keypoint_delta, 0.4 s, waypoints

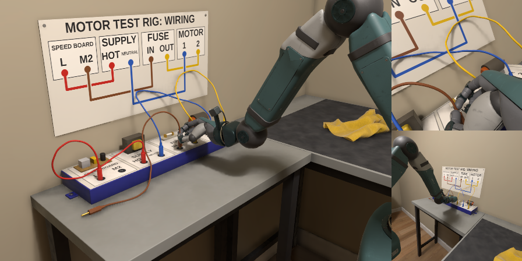R -54 385 975, -92 39 7, 5 -6 100, 0, tips 18 38 105, 20 56 106, 6 43 72. Base. Camera 459, 0 35 94, 100 0 0

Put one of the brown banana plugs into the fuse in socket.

R500501500500500495500500504t500508497i500494497m500500495 B500500501
